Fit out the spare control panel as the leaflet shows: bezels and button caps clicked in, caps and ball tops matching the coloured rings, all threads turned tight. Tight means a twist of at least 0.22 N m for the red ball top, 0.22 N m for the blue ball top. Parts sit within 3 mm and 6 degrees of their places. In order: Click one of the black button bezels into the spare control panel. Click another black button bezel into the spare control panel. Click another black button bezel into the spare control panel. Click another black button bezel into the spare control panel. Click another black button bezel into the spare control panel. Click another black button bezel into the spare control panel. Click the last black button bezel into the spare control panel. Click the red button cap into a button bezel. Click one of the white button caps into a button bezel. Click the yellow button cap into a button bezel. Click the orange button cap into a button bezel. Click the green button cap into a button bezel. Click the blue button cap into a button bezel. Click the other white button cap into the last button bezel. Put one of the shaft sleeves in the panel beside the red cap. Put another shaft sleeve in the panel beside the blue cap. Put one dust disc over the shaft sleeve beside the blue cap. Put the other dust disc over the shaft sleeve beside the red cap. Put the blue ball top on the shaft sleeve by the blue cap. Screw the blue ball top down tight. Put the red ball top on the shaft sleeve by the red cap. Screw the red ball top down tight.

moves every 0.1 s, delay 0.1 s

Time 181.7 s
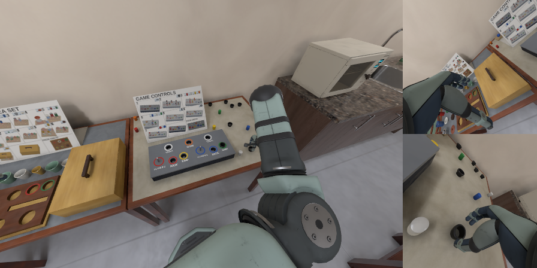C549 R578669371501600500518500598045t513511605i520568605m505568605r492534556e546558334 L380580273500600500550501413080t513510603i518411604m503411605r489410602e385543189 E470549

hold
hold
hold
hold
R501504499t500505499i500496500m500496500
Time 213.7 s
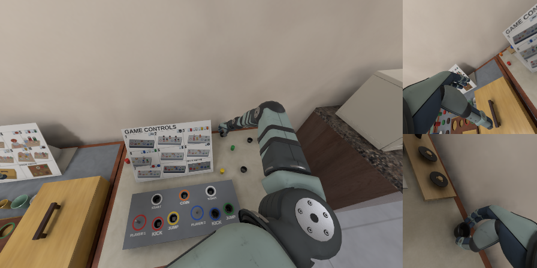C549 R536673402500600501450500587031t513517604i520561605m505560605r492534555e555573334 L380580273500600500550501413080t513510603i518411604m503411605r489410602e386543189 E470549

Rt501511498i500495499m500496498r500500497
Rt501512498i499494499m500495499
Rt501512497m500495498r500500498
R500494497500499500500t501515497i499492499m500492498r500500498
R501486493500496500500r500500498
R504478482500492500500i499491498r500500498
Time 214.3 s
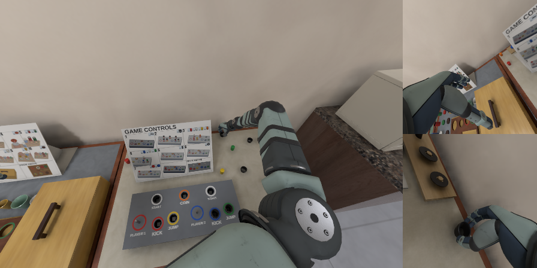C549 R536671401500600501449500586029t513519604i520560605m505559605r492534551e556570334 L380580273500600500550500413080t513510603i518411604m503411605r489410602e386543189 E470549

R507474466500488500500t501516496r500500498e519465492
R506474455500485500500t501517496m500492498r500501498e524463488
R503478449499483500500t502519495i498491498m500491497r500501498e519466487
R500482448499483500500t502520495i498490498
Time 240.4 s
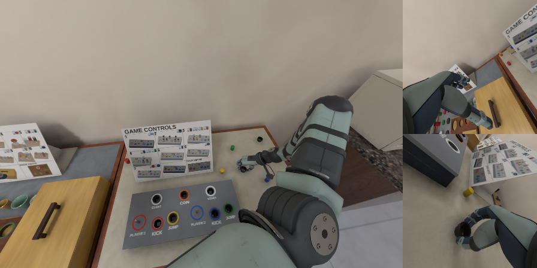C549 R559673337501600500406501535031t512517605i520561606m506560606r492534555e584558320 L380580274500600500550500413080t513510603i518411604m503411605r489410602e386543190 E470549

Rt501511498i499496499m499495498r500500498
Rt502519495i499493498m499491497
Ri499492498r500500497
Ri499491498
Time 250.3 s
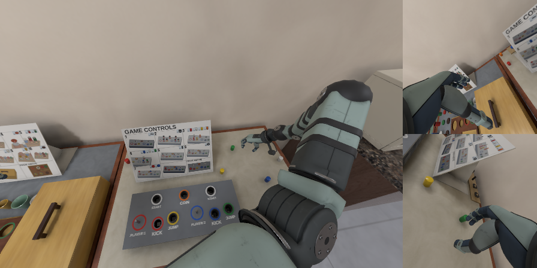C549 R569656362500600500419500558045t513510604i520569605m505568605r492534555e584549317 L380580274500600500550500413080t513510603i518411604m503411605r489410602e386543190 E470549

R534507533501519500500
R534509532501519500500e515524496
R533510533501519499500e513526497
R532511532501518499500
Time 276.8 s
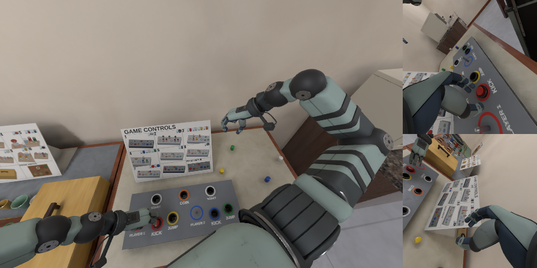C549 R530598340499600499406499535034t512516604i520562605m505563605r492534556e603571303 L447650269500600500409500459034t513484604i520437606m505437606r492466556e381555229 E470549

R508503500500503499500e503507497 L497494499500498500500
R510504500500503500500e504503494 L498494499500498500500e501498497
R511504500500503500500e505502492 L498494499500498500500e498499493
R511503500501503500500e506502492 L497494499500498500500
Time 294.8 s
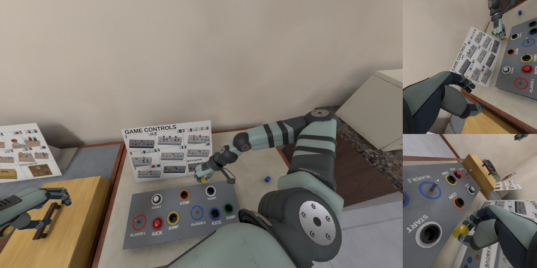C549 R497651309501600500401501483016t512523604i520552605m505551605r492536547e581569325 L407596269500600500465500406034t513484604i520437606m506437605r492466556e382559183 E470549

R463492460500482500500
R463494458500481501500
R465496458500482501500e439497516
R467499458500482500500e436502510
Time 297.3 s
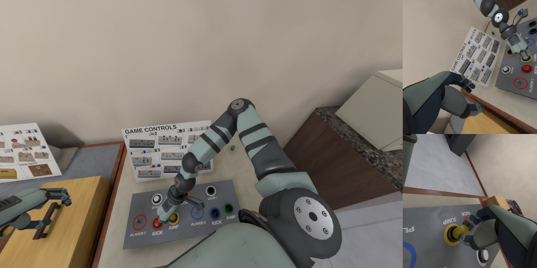C549 R469654277500600499422500437016t512523604i520552605m505551605r492536547e531570334 L407596269500600500465500406034t513484604i520437606m506437605r492466556e383559183 E470549

R502506499
R502505499
R501505500t503517495i498489496m500493497
R501505500
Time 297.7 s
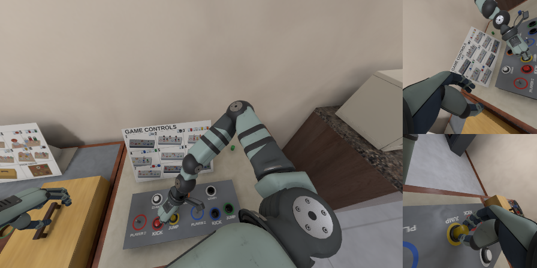C549 R469657276500600499422500437016t512523604i520552605m505551605r492536547e531573334 L407596269500600500465500406034t513484604i520437606m506437605r492466556e383559183 E470549

R501505500
R501505500
R501504499
hold
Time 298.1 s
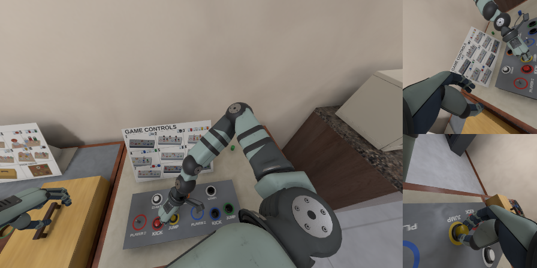C549 R469659276500600499422500437016t513523604i519552605m506551605r492536547e531574334 L407596269500600500465500406034t513484604i520437606m506437605r492466556e383559183 E470549

hold
Rt502515496i499491497m499494498
R501500500t501506499i500496499m500498499
R502500501t500499500i500501500m500501500
R503500501
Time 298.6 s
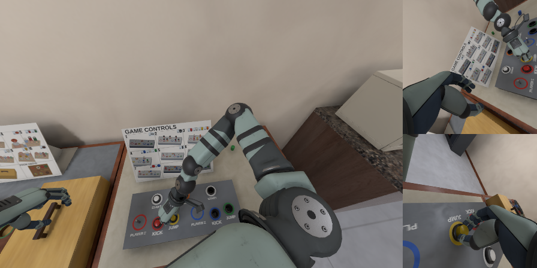C549 R469659277500600499422500437018t513522604i520553606m505552606r492536547e531575334 L407596269500600500465500406034t513484604i520437606m506437605r492466556e383559183 E470549

R503498500i499501500m500501500
R502495500t500499500i500501500m500501500
R502492500t500498500i500502500m500502500
R503490501t500494500i500507500m500508500r500499502
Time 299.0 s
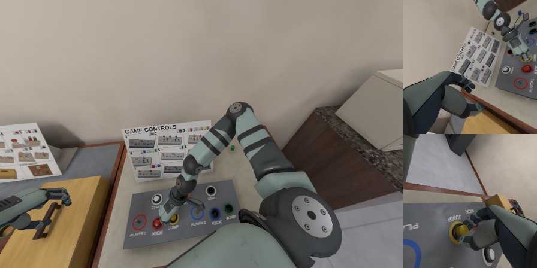C549 R469657277500600499422500437021t512520604i520555606m505553606r492536547e531573335 L407596269500600500465500406034t513484604i520437606m506437605r492466556e383559183 E470549

R509494506t500494500i500508500m500510500r500499504
R515499511t500496500m500507500r500498505e523501503
R513505509t500499500r500498505e517506502
R507509504t500501500r500499504
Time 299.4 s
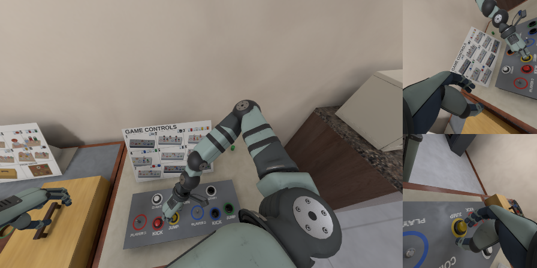C549 R473657280500600499422500437035t512515604i520562606m505562606r492534552e538573335 L407596269500600500465500406034t513484604i520437606m506437605r492466556e383559183 E470549

R502510501r500500503
R502509500
R502508501m500501500r500500501
Rr500500501
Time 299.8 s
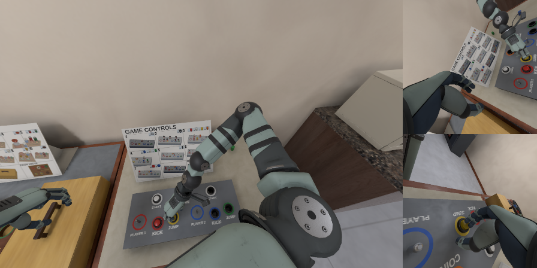C549 R473658280499600499422498437032t512516604i520561605m505560605r492534555e538574336 L407596269500600500465500406034t513484604i520437606m506437605r492466556e382559184 E470549

hold
Ri501502500m500503501
hold
hold
R502501501i500501501
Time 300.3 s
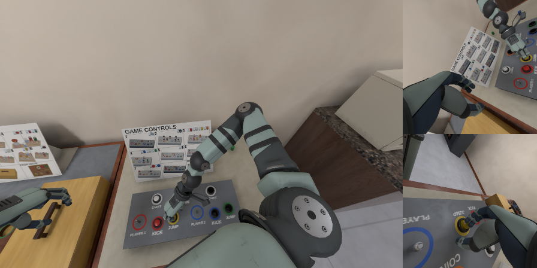C549 R473658280499600498422498437033t512516604i520562604m506561604r492534555e538574336 L407596269500600500465500406034t513484604i520437606m506437605r492466556e382559184 E470549

R503491502502501498500m499503502
R506475506501506499500i500501501m499503501
R510460512501511500500i500499500m499500500
R516456519500514500500m500498499
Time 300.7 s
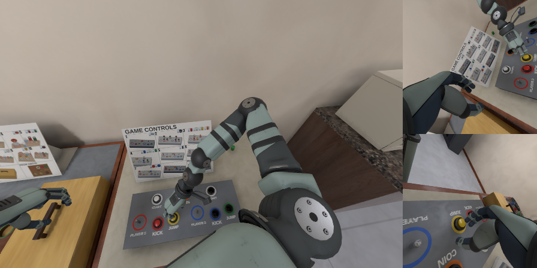C549 R476649283500600499417500444035t512516604i520563606m505564606r492534555e544566335 L407596269500600500465500406034t513484604i520437606m506437605r492466556e383559183 E470549

R519459524500514500500e546472492
R521461527500514500500e551478488
R522464529500514500500
R523466530500514499500
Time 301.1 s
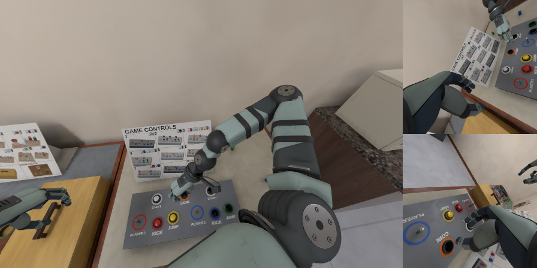C549 R483632294499600499407499462034t512516604i520562605m505562605r492534555e564556330 L407596269500600500465500406034t513484604i520437606m506437605r492466556e382559183 E470549

R524466531500514499500
R524467531500514500500
R524467531500514500500
R525467531500514500500
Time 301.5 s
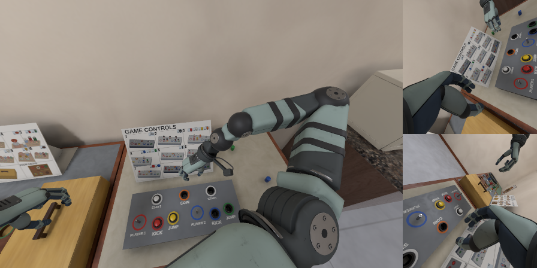C549 R493618308499600499402499482034t512516604i520562605m505562605r492534555e584554320 L407596269500600500465500406034t513484604i520437606m506437605r492466556e382559183 E470549

R525468530500514499500
R525468530500514499500
R525468530500514499500
R525469529501514500500
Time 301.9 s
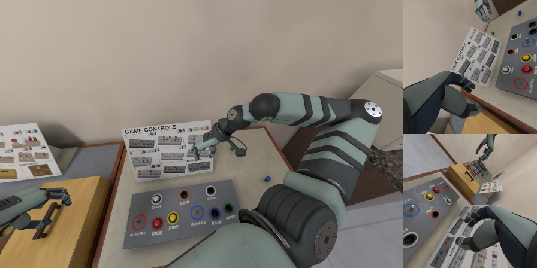C549 R502606319499600498400499500034t512516604i520562605m505562605r492534555e593556313 L407596269500600500465500406034t513484604i520437606m506437605r492466556e382559183 E470549

R524472526501513500500
R520482520500510499500
R514492514500507499500
R507498507
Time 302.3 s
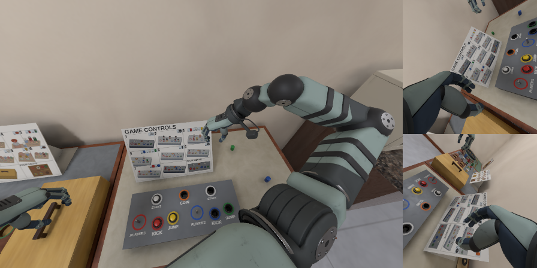C549 R512596330499600498402499518034t512516604i520562605m505562605r492534555e598559308 L407596269500600500465500406034t513484604i520437606m506437605r492466556e382559183 E470549

R503499502
hold
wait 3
R500500498
hold
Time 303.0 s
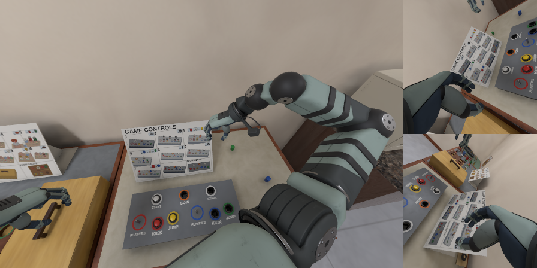C549 R513596331499600499402500519034t512516604i520562605m505562605r492534555e598559308 L407596269500600500465500406034t513484604i520437606m506437605r492466556e382559183 E470549

R500499498500501500500
hold
hold
hold
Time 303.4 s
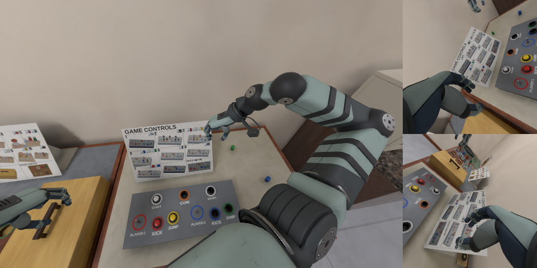C549 R513596330499600499402500519034t512516604i520562605m505562605r492534555e598559308 L407596269500600500465500406034t513484604i520437606m506437605r492466556e382559183 E470549

B500500497
B500501489
B500502477
B500503465
B500503454
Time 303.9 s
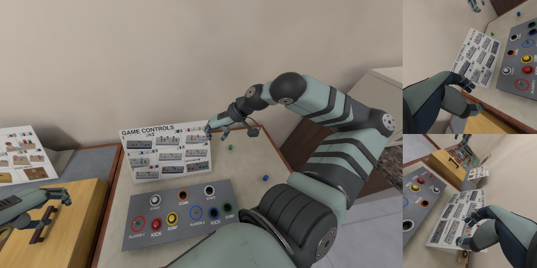C549 R513596330499600499402500519034t512516604i520562605m505562605r492534555e600559306 L407596269500600500465500406034t513484604i520437606m506437605r492466556e382559185 E470549

B500504444
B500505435
B500505429
B501505425
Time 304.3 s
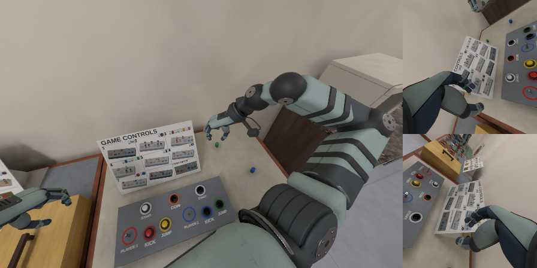C549 R513596330499600499402500519034t512516604i520562605m505562605r492534555e601559305 L407596269500600500465500406034t513484604i520437606m506437605r492466556e381559186 E470549

B501506421
B500506420
R500500499 B500506421
B500506425
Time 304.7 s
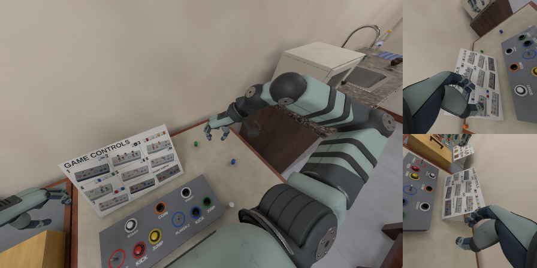C549 R513596330499600499402500519034t512516604i520562605m505562605r492534555e599559308 L407596269500600500465500406034t513484604i520437606m506437605r492466556e382559183 E470549

B500505430
B500504437
B501504445
B501504455
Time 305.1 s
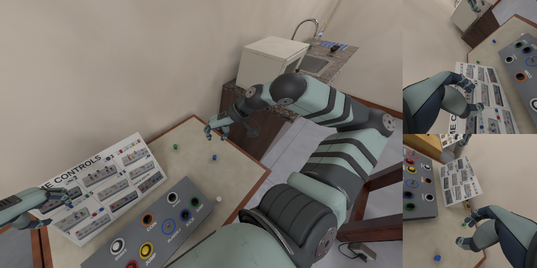C549 R512596330499600499402500519034t512516604i520562605m505562605r492534555e600559306 L407596269500600500465500406034t513484604i520437606m506437605r492466556e381559186 E470549

B500503467
B500501478
B500500490
hold
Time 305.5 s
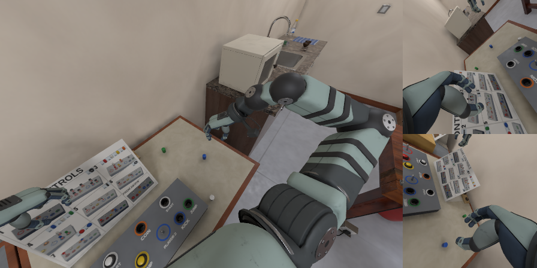C549 R513596330499600499402500519034t512516604i520562605m505562605r492534555e599559308 L407596269500600500465500406034t513484604i520437606m506437605r492466556e382559184 E470549

hold
hold
E501500
E516500
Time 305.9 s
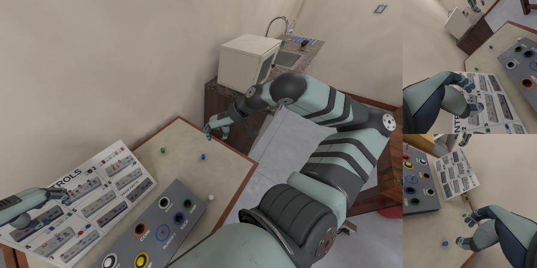C549 R512596330499600499402500519034t512516604i520562605m505562605r492534555e598559308 L407596269500600500465500406034t513484604i520437606m506437605r492466556e382559183 E470549

E544500
E578500
E608500
E625500
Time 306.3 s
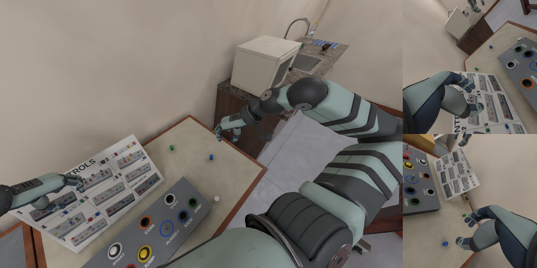C549 R532596326499600499408500538034t512516604i520562605m505562605r492534555e611559287 L416596286500600500448500415034t513484604i520437606m506437605r492466556e375559207 E482549

E625500
E607500
E574500
hold
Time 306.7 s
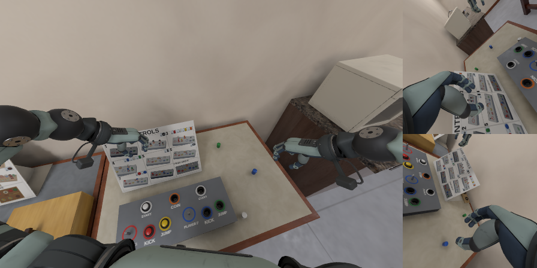C549 R573596298499600499438500578034t512516604i520562605m505562605r492534555e624559225 L453596319500600500413500451034t513484604i520437606m506437605r492466556e379559270 E511549

hold
hold
hold
hold
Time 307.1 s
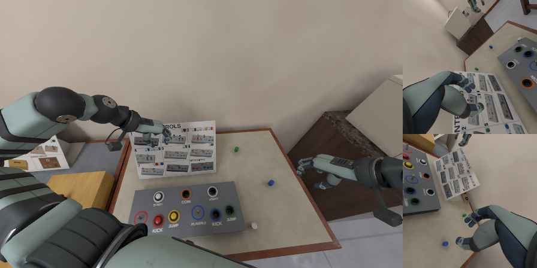C549 R579596291499600500445500584034t512516604i520562605m505562605r492534555e623559214 L461596323500600500409500459034t513484604i520437606m506437605r492466556e383559281 E516549

hold
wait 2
Le501503503
hold
Le501507505
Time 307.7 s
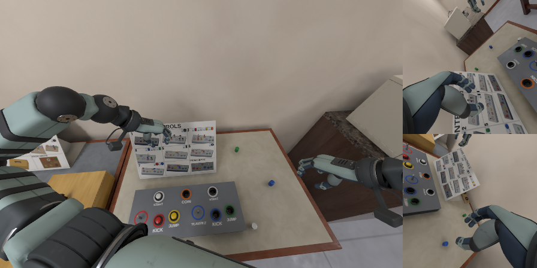C549 R579596291499600500445500584034t512516604i520562605m505562605r492534555e623559214 L461596323500600500409500459034t513484604i520437606m506437605r492466556e383560282 E516549

hold
Le501506505
hold
Le502507506
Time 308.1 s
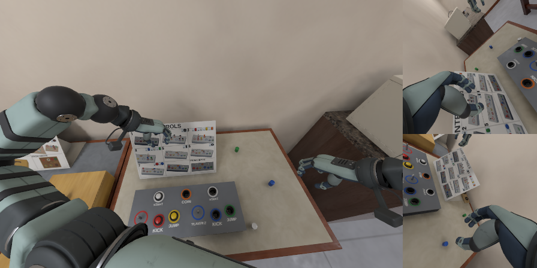C549 R579596291499600500445500584034t512516604i520562605m505562605r492534555e623559214 L461596323500600500409500459034t513484604i520437606m506437605r492466556e383562283 E516549

hold
Le502506505
hold
L493497500500498500500
